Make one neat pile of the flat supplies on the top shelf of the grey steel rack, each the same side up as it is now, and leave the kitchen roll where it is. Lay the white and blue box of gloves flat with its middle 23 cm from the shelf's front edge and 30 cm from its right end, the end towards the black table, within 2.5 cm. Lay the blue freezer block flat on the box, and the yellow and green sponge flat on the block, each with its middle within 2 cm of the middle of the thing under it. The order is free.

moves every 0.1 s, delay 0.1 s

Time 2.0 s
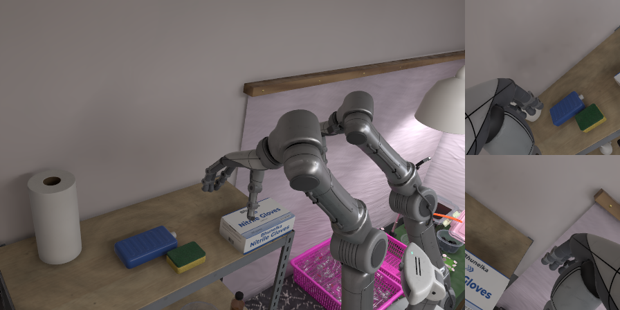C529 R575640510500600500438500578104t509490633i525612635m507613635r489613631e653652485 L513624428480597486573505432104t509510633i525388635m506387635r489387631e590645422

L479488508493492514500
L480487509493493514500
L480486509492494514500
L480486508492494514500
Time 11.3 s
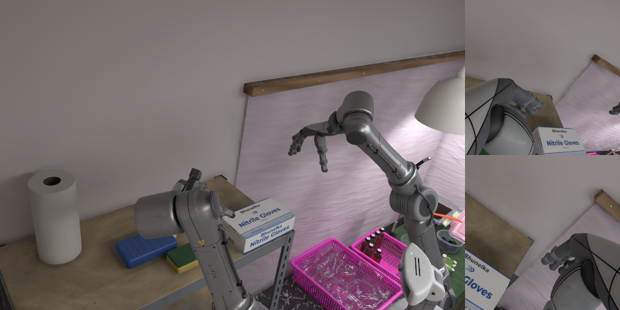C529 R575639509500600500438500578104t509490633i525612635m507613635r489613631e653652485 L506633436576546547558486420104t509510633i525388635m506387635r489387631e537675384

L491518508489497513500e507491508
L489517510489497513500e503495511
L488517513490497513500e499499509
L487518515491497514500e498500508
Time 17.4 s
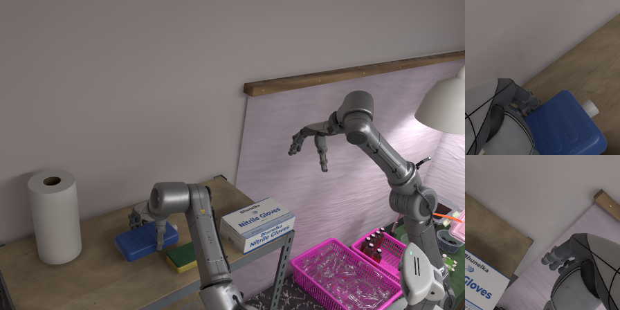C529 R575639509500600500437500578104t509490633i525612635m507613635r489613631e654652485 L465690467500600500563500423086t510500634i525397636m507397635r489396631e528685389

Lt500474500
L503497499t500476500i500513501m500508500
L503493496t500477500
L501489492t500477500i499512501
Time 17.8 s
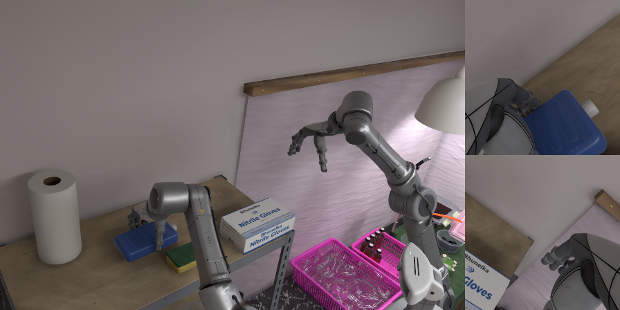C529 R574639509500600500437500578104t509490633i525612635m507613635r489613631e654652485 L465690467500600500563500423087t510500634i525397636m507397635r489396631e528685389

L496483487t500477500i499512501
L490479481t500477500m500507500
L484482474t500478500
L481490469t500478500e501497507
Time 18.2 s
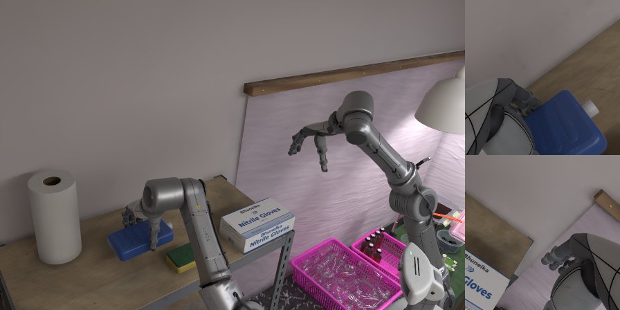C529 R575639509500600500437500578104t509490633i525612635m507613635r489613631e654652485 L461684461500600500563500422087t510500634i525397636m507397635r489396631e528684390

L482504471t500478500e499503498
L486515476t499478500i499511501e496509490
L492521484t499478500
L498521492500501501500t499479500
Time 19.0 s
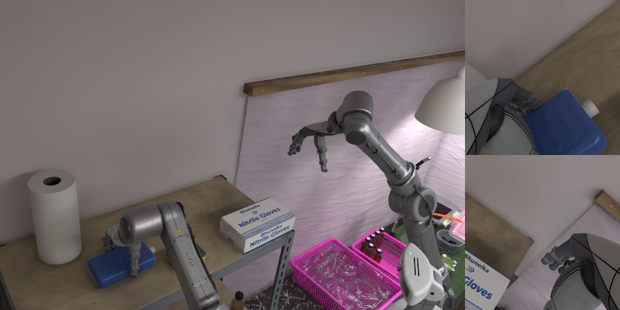C529 R575639509500600500437500578104t509490633i525612635m507613635r489613631e653652485 L452696448500600500563500422087t510500634i525397636m507397635r489396631e526690381

Lt499479500
Lt499479500
Lt499479500
Lt499479500
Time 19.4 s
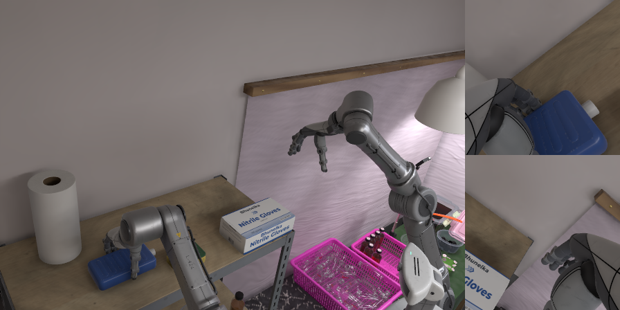C529 R575639509500600500437500578104t509490633i525612635m507613635r489613631e653652485 L452697448500600500563500422087t510500634i525397636m507397635r489396631e526691380

L503499500t499480501i500510501
Lt498486501i500501499m500503499r501503500
Lt496504500i500486494m500493496r501497499
Lt496523494i500468484m500474489r500483493
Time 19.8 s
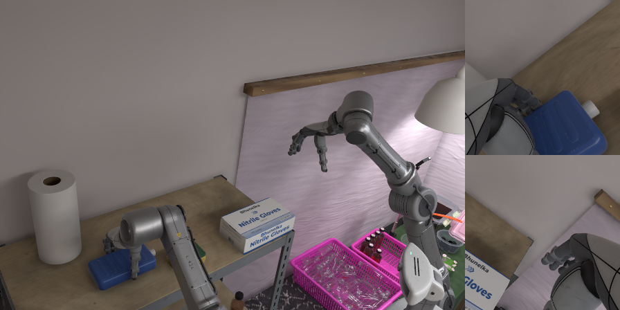C529 R575639509500600500437500578104t509490633i525612635m507613635r489613631e653652485 L452698448500600500563500422088t510500634i525396635m507396635r489396631e526691380

Lt495537483i500467481m500466482r500472486
Lt497530485i500474482m500469481r500470483
Lt498517487r500476483
Lt500507493
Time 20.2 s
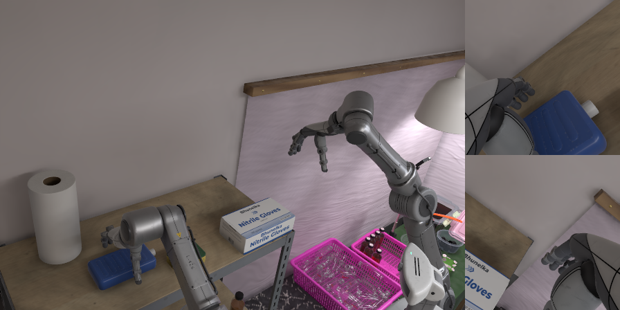C529 R575639509500600500437500578104t509490633i525612635m507613635r489613631e653652485 L452697448500600500563500422104t506535620i525361615m507361616r489366616e526691380

hold
hold
R510499498 Lt500499500i500502502m500502502r500502502
R517497495 Lt501495503i500506505m500506505r500505506
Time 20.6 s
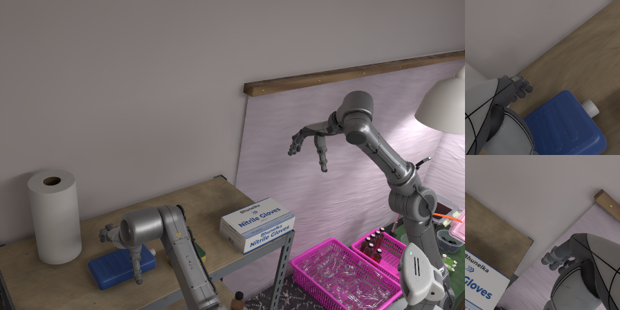C529 R575639509500600500438500578104t509490633i525612635m507613635r489613631e653652485 L452698448500600500563500422104t506539615i525358612m507357612r489357608e526692380

R527494493 Lt501492507i500509508m500509508r500509508
R533491491 L504496500t501494504i500508507m500508507r500507507
R532491490 L504491499t500496505i500504504r500505505
R526493491 L504486500t500497504i500504504m500504504r500504504
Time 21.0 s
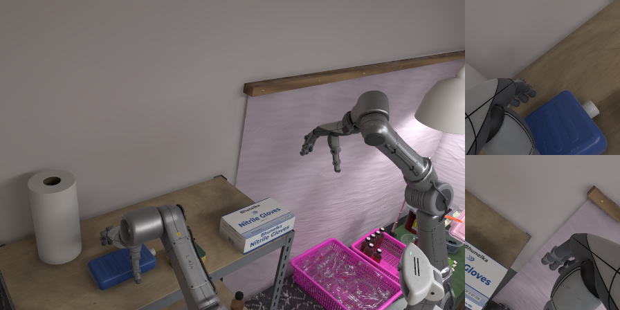C529 R585637507500600500438500578104t509490633i525612635m507613635r489613631e665647488 L452697448500600500563500422104t506532620i525367620m507366621r489365616e526691380

R518496495 L510481504t500495504i500501501m500501500
R511497497 L519479510t500501500m500501501
L532482516t500499501i500502501e506491499
R504499499 L544487520t499494503i500505503m500503502e506492493
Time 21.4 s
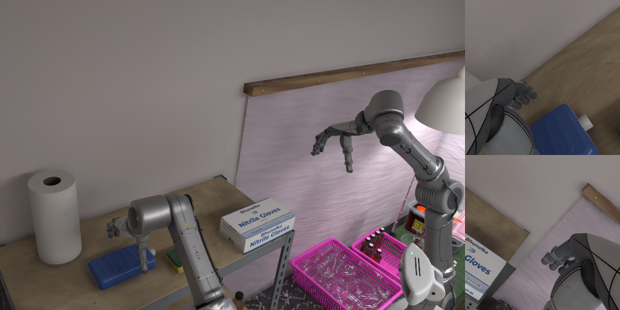C529 R591635505500600500438500578104t509490633i525612635m507613635r489613631e673645489 L460689452500600500563500422104t506529624i525369622m507368622r489369620e528687383

L549489521t500500501i500499500m499500500
L550490521t499497502i500501501m500501501
L550491522t500504498i500498499m500499500
L548492523
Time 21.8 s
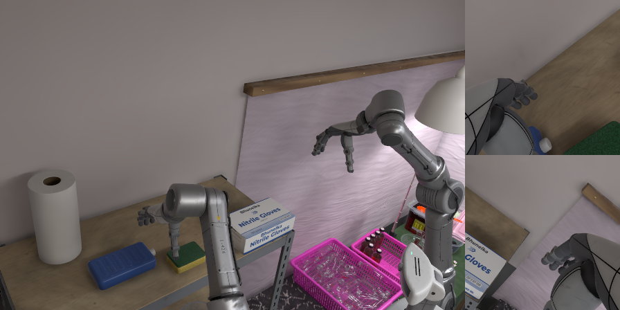C529 R592635504500600500437500578104t509490633i525612635m507613635r489613631e673645489 L480685462499600500563501422104t507523628i525370623m507369623r489369620e530686379

L547492524e506489505
L547493523e507487507
L549493523e507488508
L550494522
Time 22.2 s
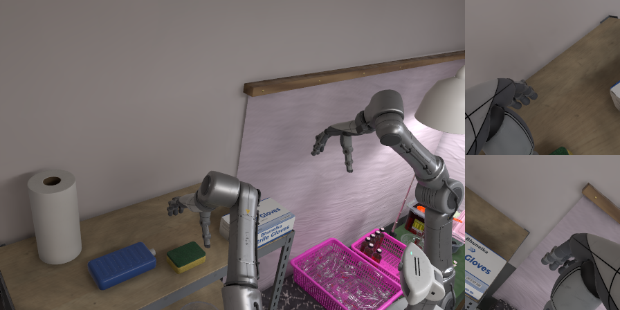C529 R591635505500600500438500578104t509490633i525612635m507613635r489613631e673645489 L497682472500600500563500422104t506530624i525369623m507369623r489369620e532682381

L549496522
L549497522
L548498523e509485514
L548498523e511484515
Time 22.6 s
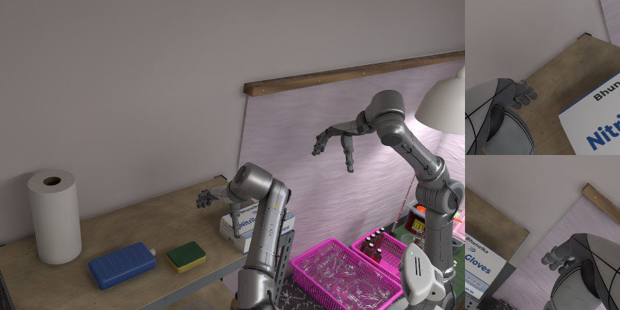C529 R592635504500600500437500578104t509490633i525612635m507613635r489613631e673645489 L517681482500600500563500422104t506530624i525369623m507369623r489369620e535677385

L549498523e511484517
L548499522e512485519
L545498520e512486519
L539498517e511488518
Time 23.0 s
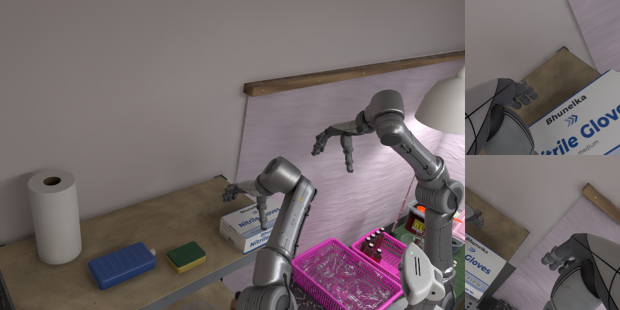C529 R592635505500600500438500578104t509490633i525612635m507613635r489613631e673645489 L536681493500600500563500422104t506530624i525369623m507369623r489369620e540670392

L531499514e509490515
L524501510e507492512
L515503506
L507505502
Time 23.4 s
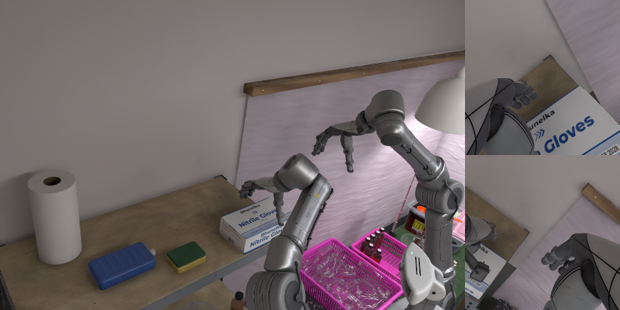C529 R592635505500600500437500578104t509490633i525612635m507613635r489613631e672645488 L548681499500600500563500422104t506530624i525369623m507369623r489369620e544665398

L503504500
hold
hold
hold
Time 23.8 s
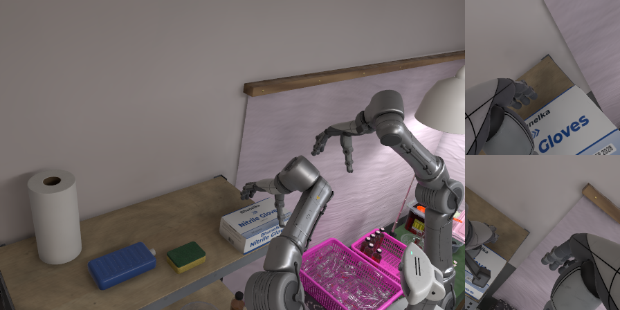C529 R592635505500600500437500578104t509490633i525612635m507613635r489613631e672645488 L548683499500600500563500422104t506530624i525369623m507369623r489369620e544666399

hold
hold
R504499500
R505499499
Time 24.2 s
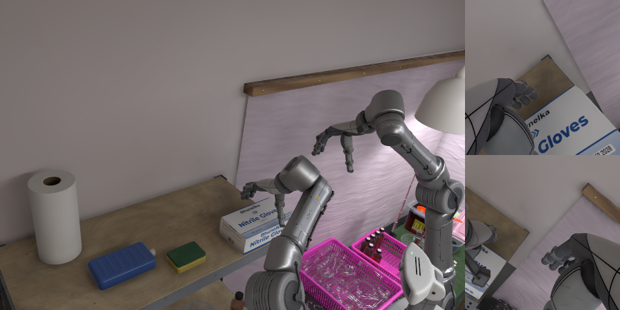C529 R592635505500600500438500578104t509490633i525612635m507613635r489613631e672645488 L549683500500600500563500422104t506530624i525369623m507369623r489369620e544665399

hold
hold
hold
hold
L502503500
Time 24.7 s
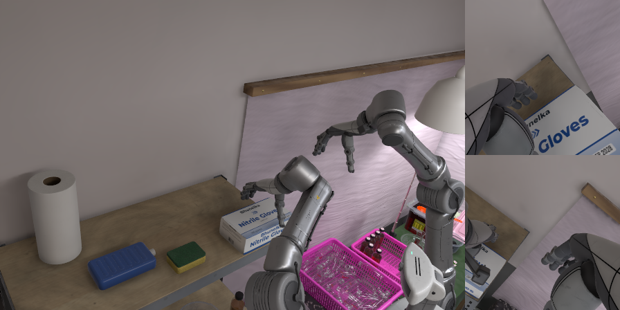C529 R592635504500600500437500578104t509490633i525612635m507613635r489613631e673645489 L549683499500600500563500422104t506530624i525369623m507369623r489369620e544666399

L502507500
L502510500
L502510500
L502508499
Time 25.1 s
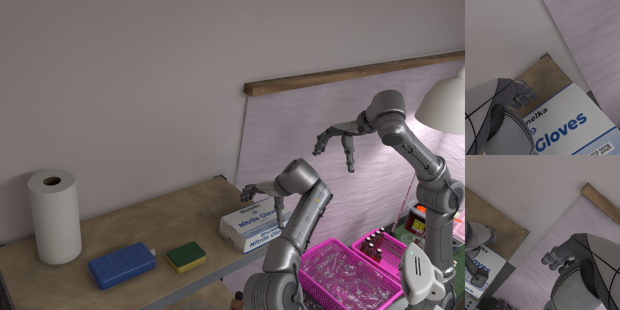C529 R592635505500600500437500578104t509490633i525612635m507613635r489613631e673645489 L549686500500600500563500422104t506530624i525369623m507369623r489369620e543666398

L502505499
L503502500
hold
hold
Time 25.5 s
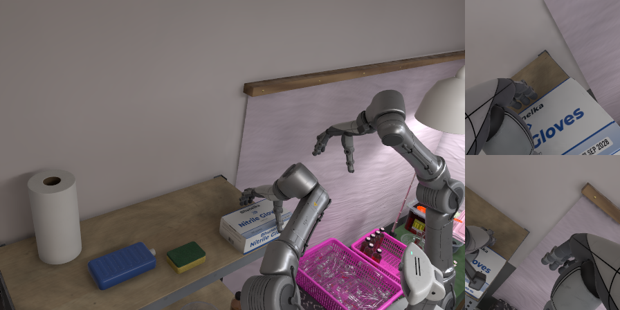C529 R592635504500600500437500578104t509490633i525612635m507613635r489613631e673645489 L548689500500600500563500422104t506530624i525369623m507369623r489369620e542667398

hold
Lm500505506r498505505
Lt501490505m500508505r499512506
L502499499t503479509m500512505r499515506
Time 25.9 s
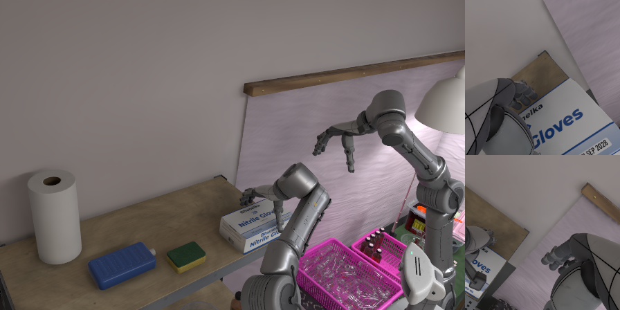C529 R592635505500600500437500578104t509490633i525612635m507613635r489613631e673645489 L549689500500600500563500422104t507528625i525369623m507373628r488374624e542667398

Lt502481507m500515504r500516505
Lt502484505m500513504r500516504
Lt501490502m501513503r500516504
Lt501494501m501515502r500516503
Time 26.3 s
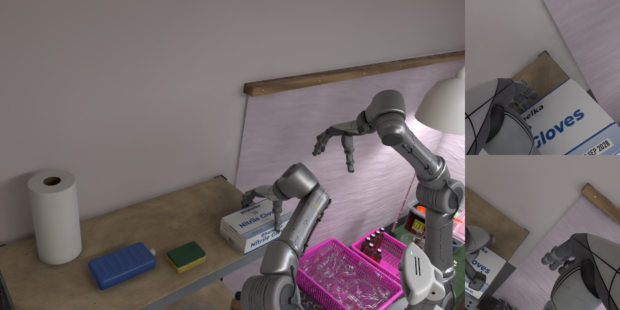C529 R592635505500600500437500578104t509490633i525612635m507613635r489613631e673645489 L548688500500600501563501422104t508516630i525369623m506382631r488383627e542667398

L502499500499500500500m501516501r501516503
L503499499m502516501r501516503
R504499499 Lm502516501r501516502
Lm502516501r502516502
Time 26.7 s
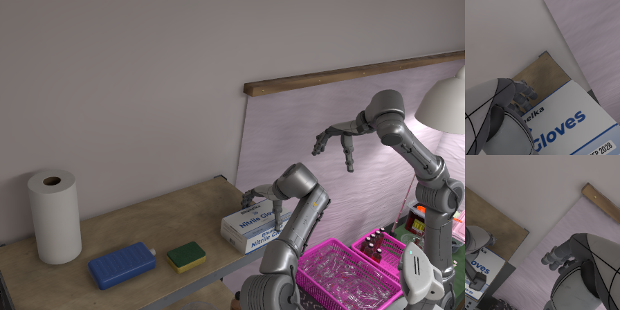C529 R592635505500600500437500578104t509490633i525612635m507613635r489613631e673645489 L548689500499600501563501422104t508519628i525369623m507387631r487388628e542667398

hold
hold
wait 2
L505497498
L505493498
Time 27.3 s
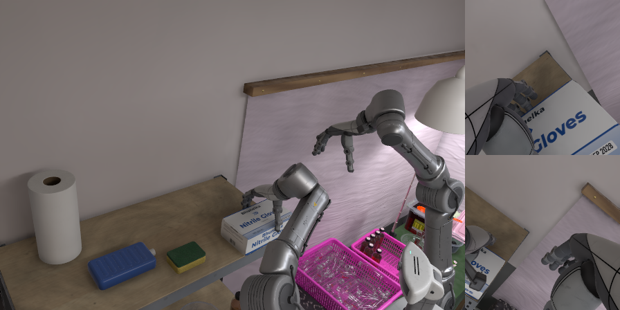C529 R592635505500600500437500578104t509490633i525612635m507613635r489613631e674645489 L548688500499600501563501423104t508519628i525369623m507388631r488389628e542667398

L505488498
L505485497
L504487498
L503490499t502488504m500512500r500512501
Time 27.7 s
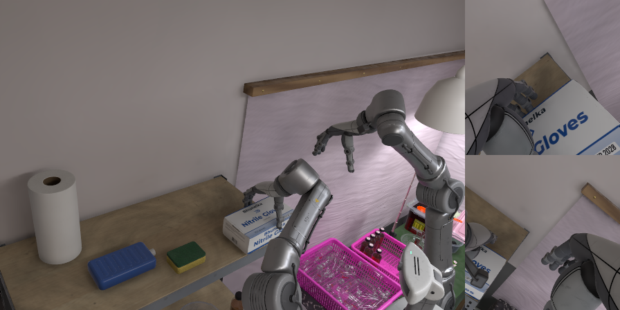C529 R593635505500600500437500578104t509490633i525612635m507613635r489613631e674645489 L549685499499600500563501422104t507521627i525369623m508390632r489391629e543666398

L502493500
L501496501t502487504
hold
Lt502488504
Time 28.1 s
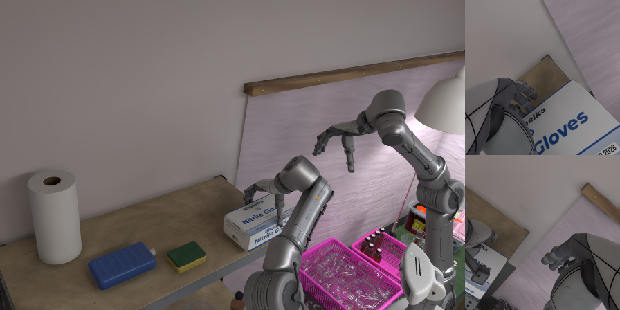C529 R592635505500600500438500578104t509490633i525612635m507613635r489613631e673645489 L548683500500600500563500422104t507521627i525369623m508390632r489391629e543666399

L503497499
L499495499
L492494499
L479493501e497502501
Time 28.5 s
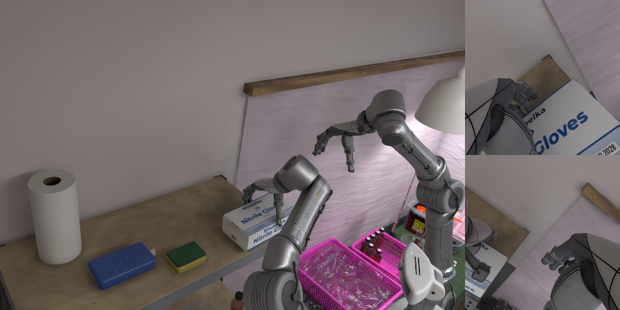C529 R593635505500600500437500578104t509490633i525612635m507613635r489613631e673645489 L547682500500600500563500422104t507521627i525369623m508390632r489391629e543666399

L467492502e495504503
L457490503e493507506
L450489504e493507509
L448489504
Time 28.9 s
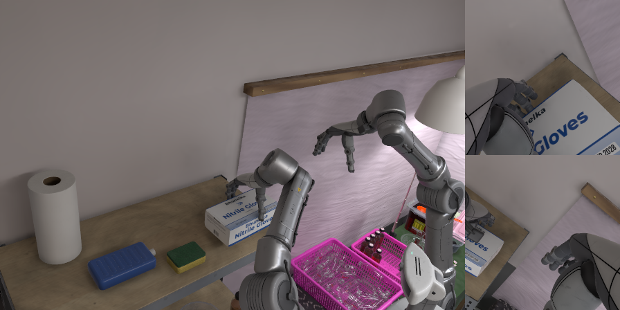C529 R592635505500600500438500578104t509490633i525612635m507613635r489613631e673645489 L531679500501600500562500422104t507521627i525369623m508390632r489391629e541668400

L450490504
L452493503
L453498503
L457505503e493508513
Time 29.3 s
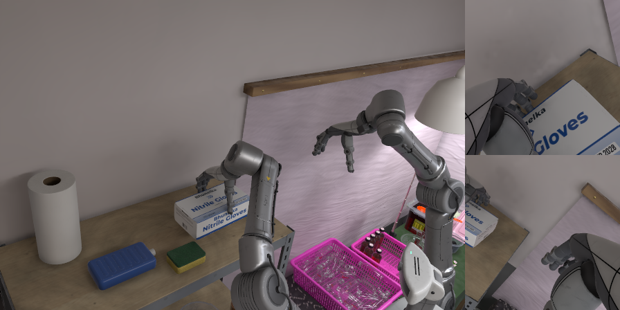C529 R593635505500600500437500578104t509490633i525612635m507613635r489613631e674645489 L505677501501600500562499422104t507521627i525369623m508390632r489391629e537672407

L462510503e493508511
L469512502e492510510
L476513502e494509507
L485512501
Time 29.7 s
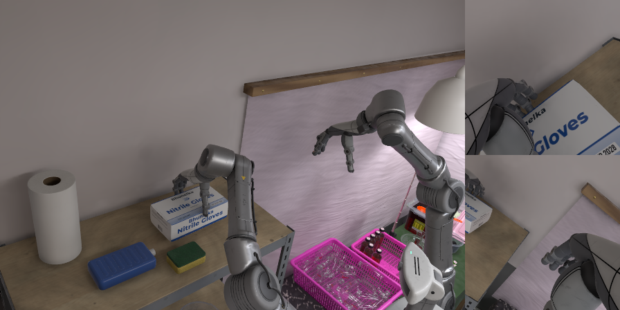C529 R592635505500600500437500578104t509490633i525612635m507613635r489613631e674645489 L491682502501600500562499422104t507521627i525369623m508390632r489391629e534675409

L494511500
L500509500
L503505499
L504501499
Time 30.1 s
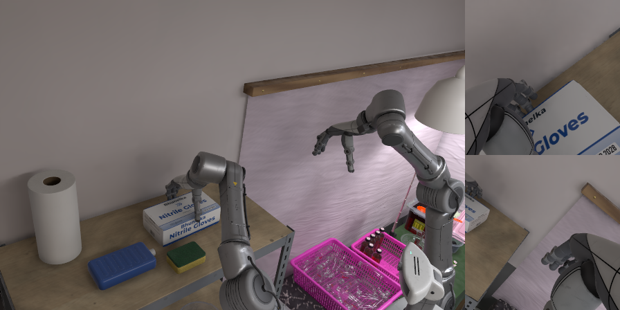C529 R592635505500600500437500578104t509490633i525612635m507613635r489613631e674645489 L487688502500600500563500422104t507521627i525369623m508390632r489391629e532677409

L503499500
hold
hold
L503493500
L503488500500501500500
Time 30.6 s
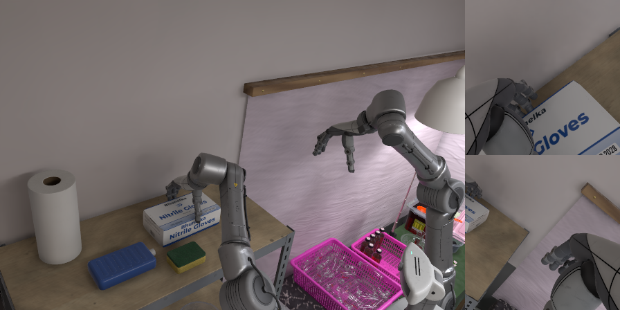C529 R593635505500600500437500578104t509490633i525612635m507613635r489613631e674645489 L487688502500600500563500422104t507521627i525369623m508390632r489391629e531678408

L500491502500502500500
L497499503500502501500
L498504502
L500504500
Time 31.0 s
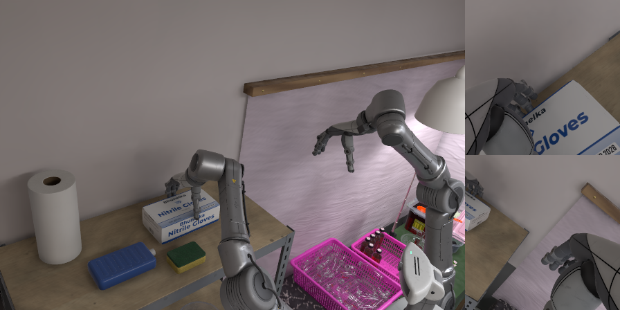C529 R592635505500600500437500578104t509490633i525612635m507613635r489613631e674645489 L486686503500600500561500421104t507521627i525369623m508390632r489391629e532678411

hold
L503498499
hold
hold
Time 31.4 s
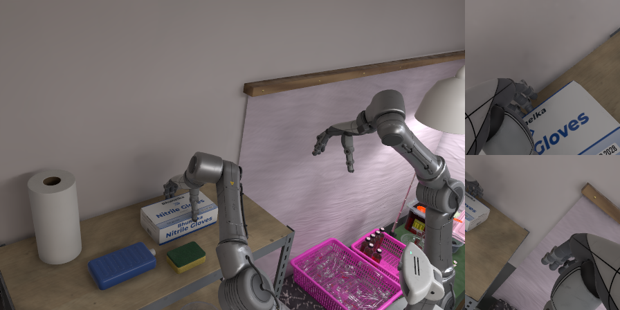C529 R592635505500600500437500578104t509490633i525612635m507613635r489613631e674645489 L485688503499600500561500421104t507521627i525369623m508390632r489391629e531678410

hold
hold
L502499499t501494502m500506500r500506501
Lt500501500m500501500r500500501
L503495499m500499500r500499500
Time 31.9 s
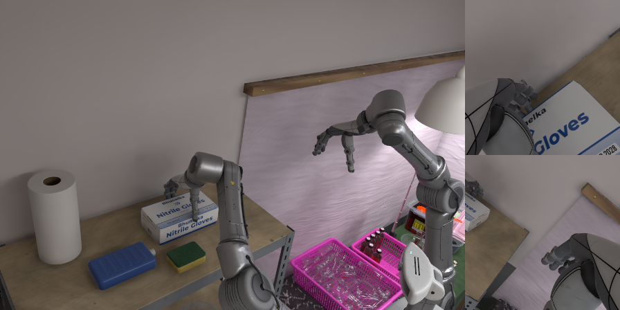C529 R592635505500600500437500578104t509490633i525612635m507613635r489613631e674645489 L485688504499600500561501421104t507521627i525369623m508389632r489390628e531678410

L503489499t500501500i500499499
L500483494t500501500m500500499
L494480485
L486481473i500501501m500498499
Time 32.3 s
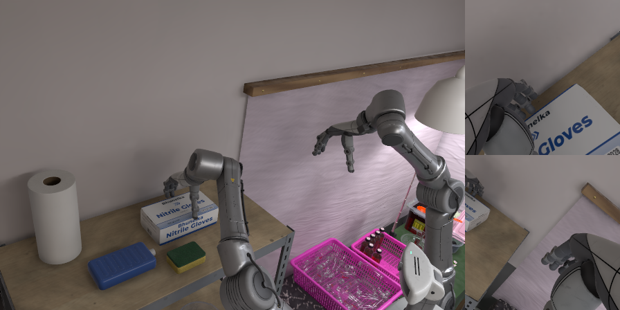C529 R592635505500600500437500578104t509490633i525612635m507613635r489613631e674645489 L484684503499600500561500421104t507523627i525369622m508388631r489389628e532677412

L479486462t500501499i500502502m499490497r500499501e500499490
L475491456i500503502m499487495r500497502
L474494454500499500500t500501499i500503502m499488496r500495501
L474499455i500502502r500492498
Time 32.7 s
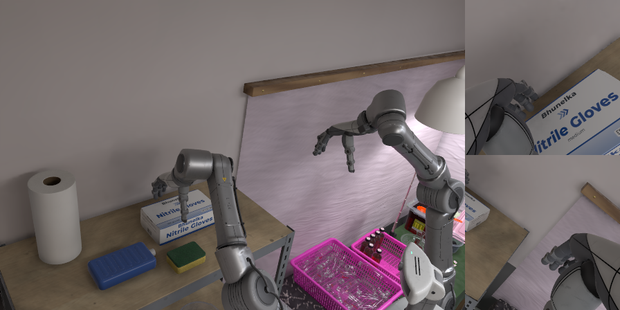C529 R593635505500600500437500578104t509490633i525612635m507613635r489613631e673645489 L476678488499600500561501421104t507524626i525370624m507380628r489388629e532677406

L475503456m499497499r500491496
L476508457r500491494e494508481
L477512458499500500500r500491494e494509480
L479514460m500499500e493511481
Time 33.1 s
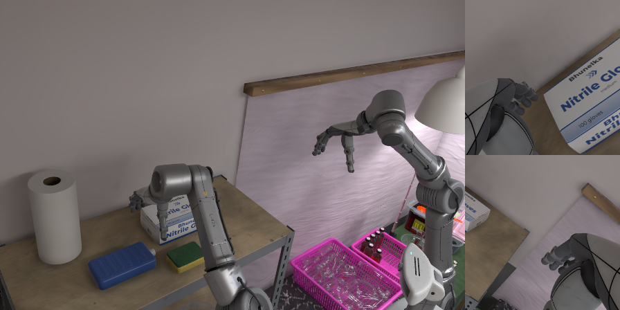C529 R592635505500600500437500578104t509490633i525612635m507613635r489613631e674645489 L464680468500600501561501421104t507525626i525372625m506373626r489378626e530681397

L481515463e494512484
L484513469e495510488
L487510476
L492508485
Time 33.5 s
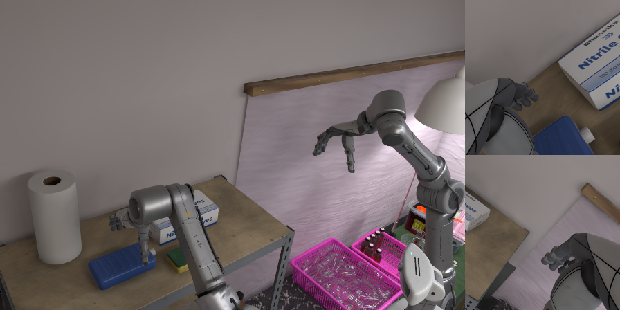C529 R592635504500600500437500578104t509490633i525612635m507613635r489613631e674645489 L456687452500600500561500421104t507525626i525372626m506372626r489372622e528686388

L498508493
L502505499
hold
L503499499
